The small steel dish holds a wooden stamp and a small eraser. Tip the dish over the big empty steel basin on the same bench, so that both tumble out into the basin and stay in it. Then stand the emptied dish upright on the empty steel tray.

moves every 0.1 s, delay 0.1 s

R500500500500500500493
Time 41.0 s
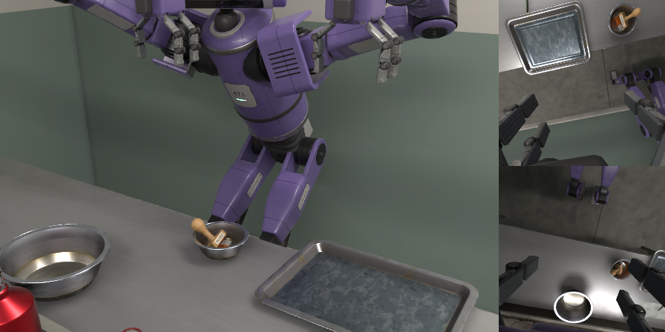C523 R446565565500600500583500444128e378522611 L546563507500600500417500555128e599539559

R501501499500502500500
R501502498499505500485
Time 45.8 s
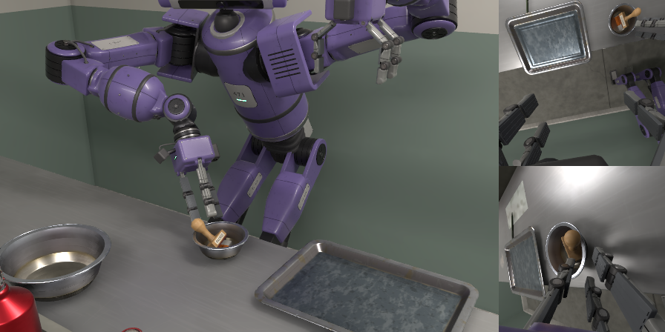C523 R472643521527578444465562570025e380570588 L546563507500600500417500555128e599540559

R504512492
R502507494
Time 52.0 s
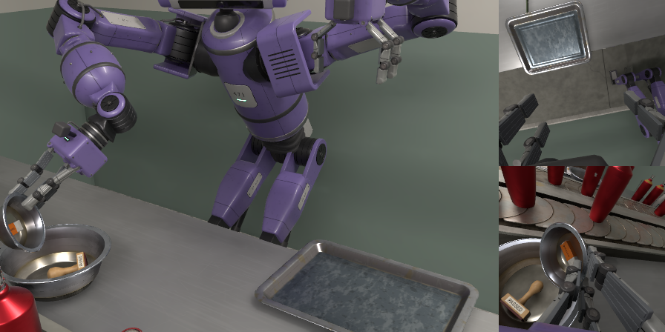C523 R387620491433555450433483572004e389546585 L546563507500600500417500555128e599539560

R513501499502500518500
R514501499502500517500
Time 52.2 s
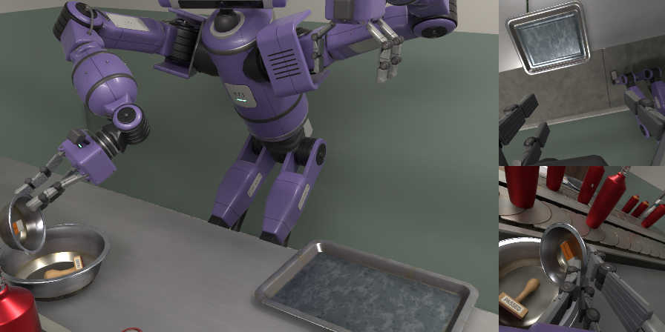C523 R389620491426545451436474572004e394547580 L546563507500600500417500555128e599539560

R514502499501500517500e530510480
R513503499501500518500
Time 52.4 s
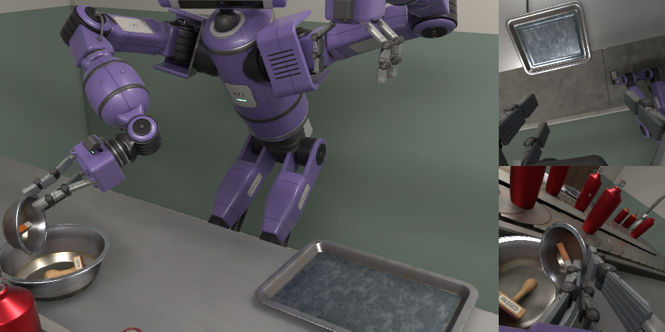C523 R392620491420536451440464572004e400549576 L546563507500600500417500555128e599539560

R514504499501500518500
R514505499501500518500
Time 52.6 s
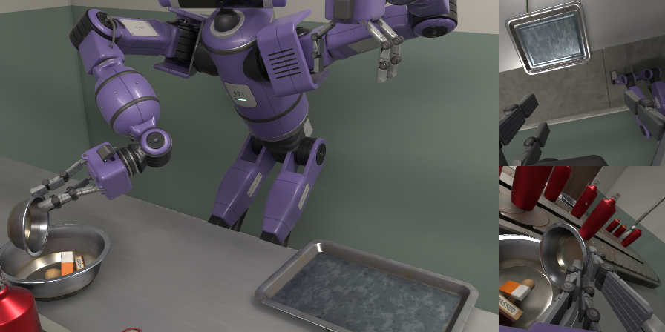C523 R395621491416525451445456571004e407552572 L546563507500600500417500555128e599539560

R513504499501500517500
R511503500501500515500
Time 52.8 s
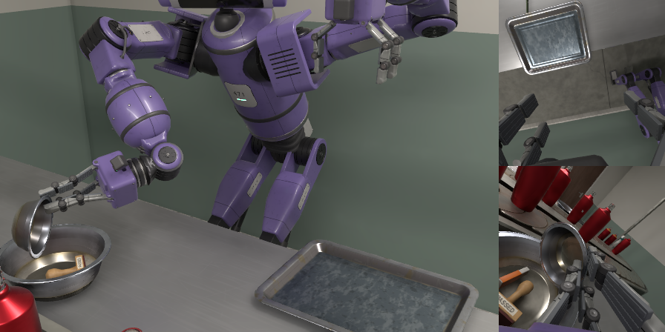C523 R398622490414513451452449571004e413556569 L546563507500600500417500555128e599539560

R509504500501500513500
R507503499501500509500
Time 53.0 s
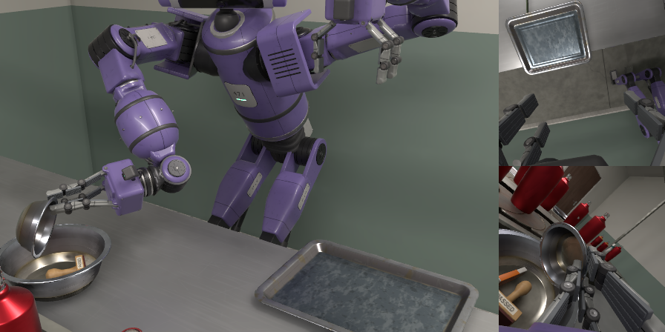C523 R401623490413503451459443571004e418560567 L546563507500600500417500555128e599539560

R504502500501500505500
hold
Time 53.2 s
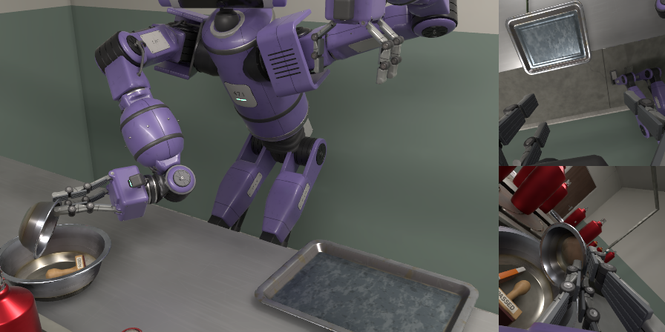C523 R402623490413497451463439570004e421563566 L546563507500600500417500555128e599539560

R500500500500500501500
R500500500
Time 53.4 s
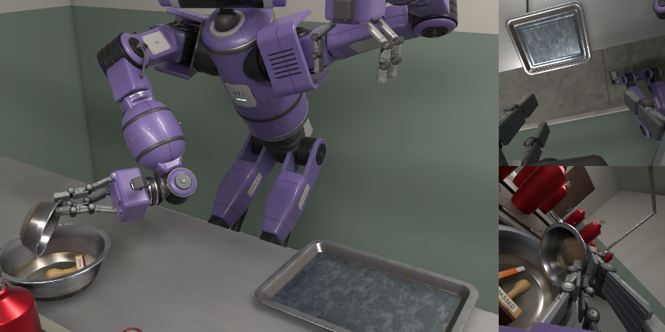C523 R403624490413496451464438570004e422564565 L546563507500600500417500555128e599539560

hold
R501499500
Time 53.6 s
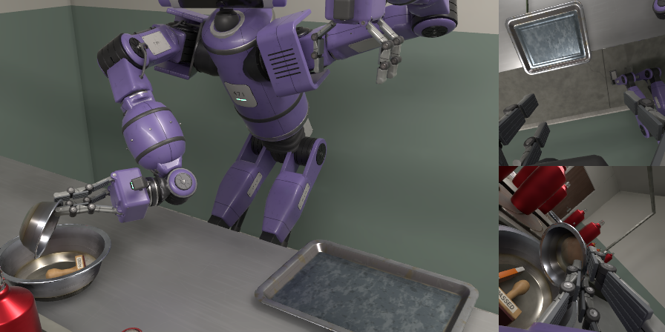C523 R403623490413495451464438570004e422564565 L546563507500600500417500555128e600539560

R505495500500500498500
R511490499500501495500
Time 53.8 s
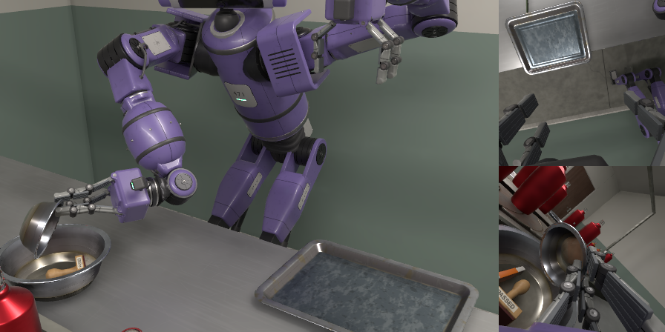C523 R403623490413495451464438570004e422564565 L546563507500600500417500555128e600539560

R518487498501501490500
R524485497502501486500
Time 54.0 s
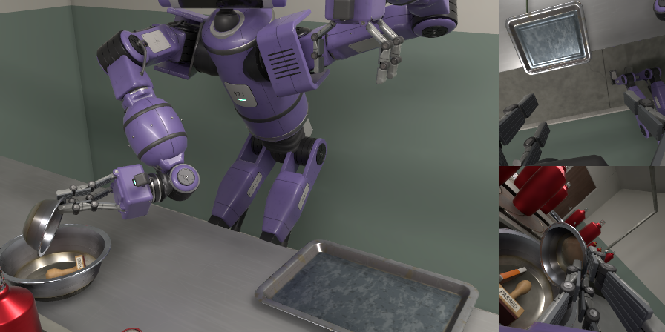C523 R405621490412498452463439570004e422562565 L546563507500600500417500555128e600539560

R527485497502501483500
R529486497502501482500
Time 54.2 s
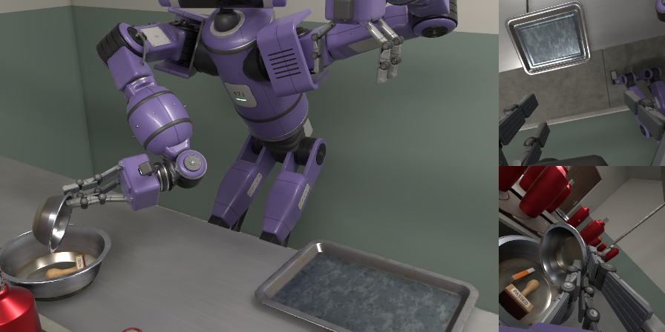C523 R410618490412509453457442569004e422557566 L546563507500600500417500555128e599539560

R533488497502500481500
R535489496502500482500
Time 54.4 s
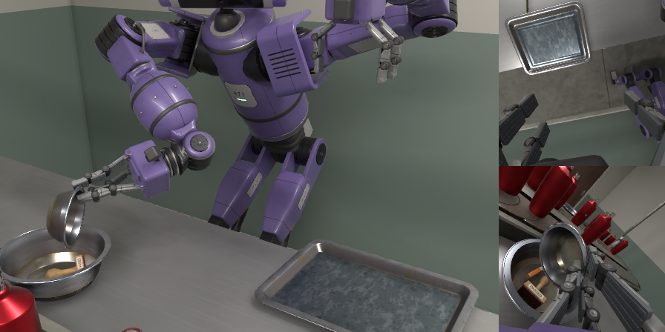C523 R417615489414522454450448569004e422553567 L546563507500600500417500555128e599539560

R537491496502500482500e506488501
R540492496502500482500
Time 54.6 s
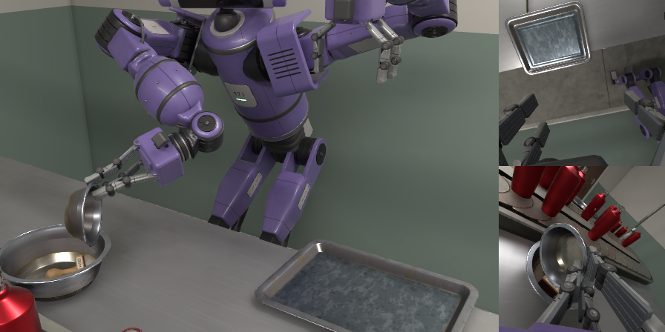C523 R425613488418535454443454568004e422550567 L546563507500600500417500555128e599539560

R542493496502499481500
R543494496502499481500
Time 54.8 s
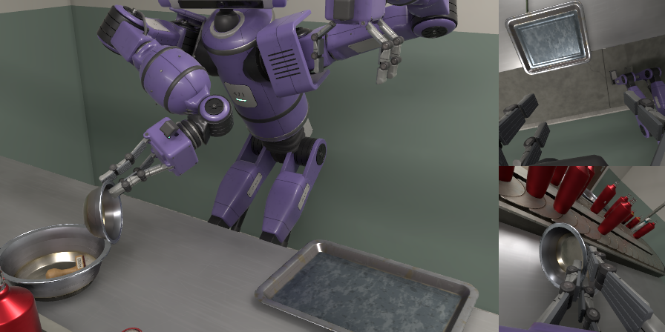C523 R433611488424547455437461567004e424548567 L546563507500600500417500555128e599539560

R544496496502499482500
R545497496502499482500
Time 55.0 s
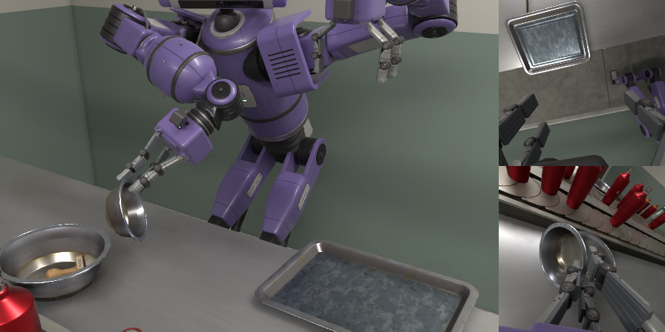C523 R443610487432558456431470566004e425547567 L546563507500600500417500555128e599539560

R545499496502498482500
R545500495501498481500
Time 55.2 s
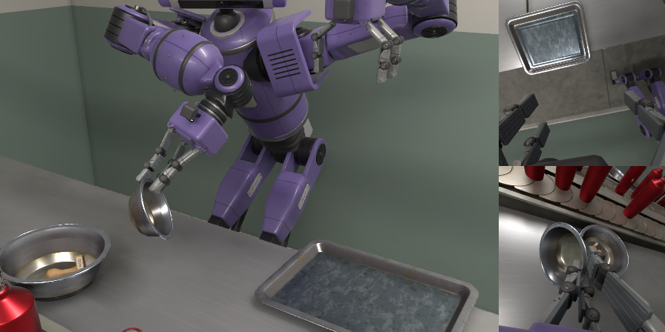C523 R453609486441568457427478565004e427548567 L546563507500600500417500555128e599539560

R545502495501497481500
R544504496501497481500
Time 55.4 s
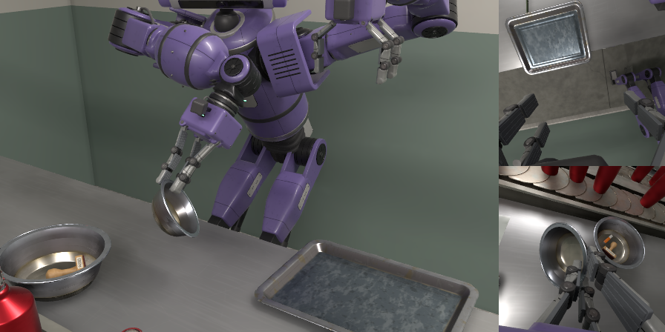C523 R463609486452576457424488564004e429549566 L546563507500600500417500555128e599539560

R544506496501497482500
R543507496501497482500
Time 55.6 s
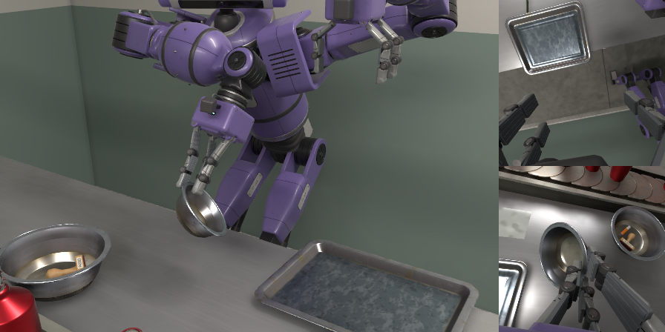C523 R473610485464583457422498562004e431551565 L546563507500600500417500555128e599539560

R542509496501497481500
R541511496500497481500
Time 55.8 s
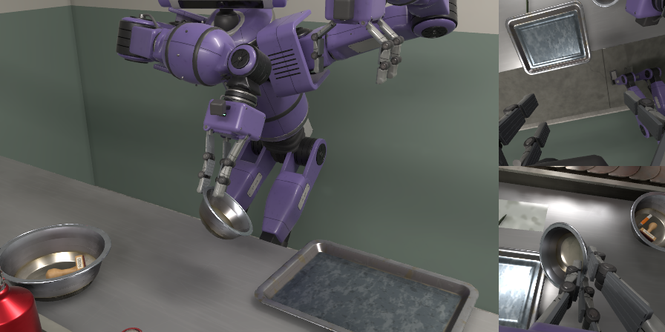C523 R483611484477588458421508561004e433554565 L546563507500600500417500555128e599539560

R538513495500497481500
R537514496500496481500
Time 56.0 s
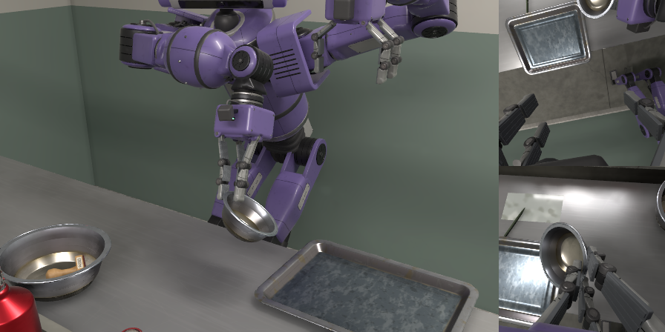C523 R492614483490590458421519559004e434557564 L546563507500600500417500555128e599539560

R535516496499496481500
R532519496499496482500
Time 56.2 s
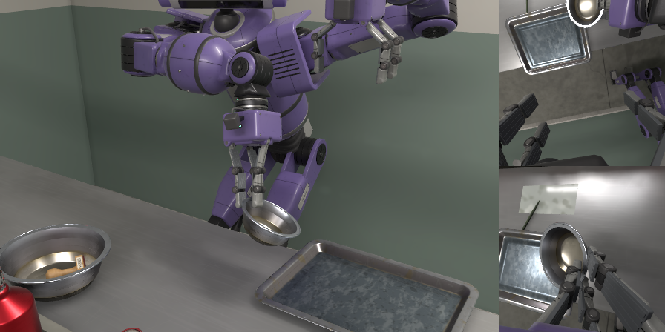C523 R500617482505591459423530557004e434562563 L546563507500600500417500555128e599539560

R530521497499496482500
R529523497499496481500
